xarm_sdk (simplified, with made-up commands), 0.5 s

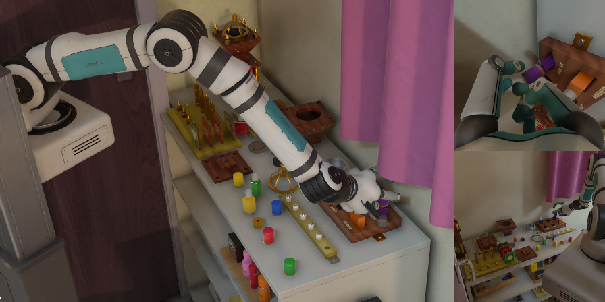R 545 -568 87, 81 -8 -59, -9 96 -25, 31, tips 0 -26 146, -21 7 87, -10 -14 112, -16 22 147, -39 -13 146. Base. Camera -594 -1286 1115, 57 61 -55, 69 -72 -8
arm.set_servo_cartesian([545.2, -568.4, 87.2, -156.8, 50.4, -156.4])
arm.set_gripper_position(165)
arm.move_thumb(0.0, -26.1, 146.2)
arm.move_index(-21.5, 7.3, 87.3)
arm.move_middle(-9.6, -13.9, 111.6)
arm.move_ring(-15.9, 21.8, 146.6)
arm.move_little(-38.7, -13.0, 146.5)
base.move(0.0, 0.0, 0.0)

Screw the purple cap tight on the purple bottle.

arm.set_servo_cartesian([544.0, -569.8, 85.9, -154.1, 53.8, -138.7])
arm.set_gripper_position(177)
arm.move_thumb(0.0, -25.9, 145.7)
arm.move_index(-20.1, 6.6, 93.4)
arm.move_middle(-11.5, -16.4, 104.8)
arm.move_ring(-16.0, 22.1, 146.5)
arm.move_little(-38.6, -13.0, 146.4)
